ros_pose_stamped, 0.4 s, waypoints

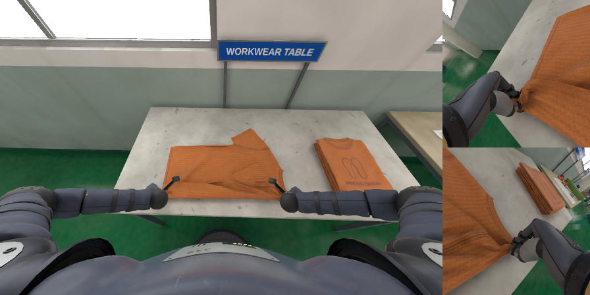R 341 -334 31, 0 0 -100, 55 -84 0, 0, tips 14 36 125, 20 51 126, 3 51 126, -13 47 122, -28 49 109. L 357 314 32, 1 1 -100, -59 -80 -1, 0, tips 14 -35 124, 20 -49 125, 4 -48 126, -13 -47 122, -28 -90 109. Base. Head 0 55. Camera 123 0 793, 57 0 -82, 0 -100 0
right_pose: {position: {x: 0.3412, y: -0.3337, z: 0.0313}, orientation: {x: -0.958, y: -0.287, z: -0.002, w: 0.001}}
right_gripper: {position: 0.0000}
right_thumb: {thumb_x: 0.0139, thumb_y: 0.0361, thumb_z: 0.1252}
right_index: {index_x: 0.0203, index_y: 0.0506, index_z: 0.1257}
right_middle: {middle_x: 0.0034, middle_y: 0.0513, middle_z: 0.1264}
right_ring: {ring_x: -0.0128, ring_y: 0.0468, ring_z: 0.1219}
right_little: {little_x: -0.0281, little_y: 0.0485, little_z: 0.1087}
left_pose: {position: {x: 0.3568, y: 0.3141, z: 0.0317}, orientation: {x: -0.950, y: 0.313, z: -0.002, w: 0.005}}
left_gripper: {position: 0.0000}
left_thumb: {thumb_x: 0.0139, thumb_y: -0.0347, thumb_z: 0.1244}
left_index: {index_x: 0.0198, index_y: -0.0491, index_z: 0.1251}
left_middle: {middle_x: 0.0035, middle_y: -0.0483, middle_z: 0.1263}
left_ring: {ring_x: -0.0126, ring_y: -0.0472, ring_z: 0.1218}
left_little: {little_x: -0.0278, little_y: -0.0903, little_z: 0.1088}
base: {forward: 0.0000, left: 0.0000, turn_left: 0.000}
head: {pan: 0.001, tilt: 0.961}

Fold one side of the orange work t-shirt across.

right_pose: {position: {x: 0.3362, y: -0.3329, z: 0.0324}, orientation: {x: -0.957, y: -0.289, z: -0.001, w: -0.001}}
right_thumb: {thumb_x: 0.0172, thumb_y: 0.0576, thumb_z: 0.1174}
right_index: {index_x: 0.0196, index_y: 0.0384, index_z: 0.1207}
right_middle: {middle_x: 0.0040, middle_y: 0.0451, middle_z: 0.1230}
right_ring: {ring_x: -0.0128, ring_y: 0.0467, ring_z: 0.1219}
right_little: {little_x: -0.0280, little_y: 0.0485, little_z: 0.1087}
left_pose: {position: {x: 0.3515, y: 0.3127, z: 0.0317}, orientation: {x: -0.949, y: 0.315, z: 0.000, w: 0.005}}
left_thumb: {thumb_x: 0.0172, thumb_y: -0.0527, thumb_z: 0.1181}
left_index: {index_x: 0.0194, index_y: -0.0382, index_z: 0.1214}
left_middle: {middle_x: 0.0046, middle_y: -0.0422, middle_z: 0.1233}
left_ring: {ring_x: -0.0125, ring_y: -0.0480, ring_z: 0.1212}
left_little: {little_x: -0.0273, little_y: -0.0903, little_z: 0.1089}
base: {forward: 0.0000, left: 0.0000, turn_left: 0.001}
head: {pan: -0.001, tilt: 0.960}
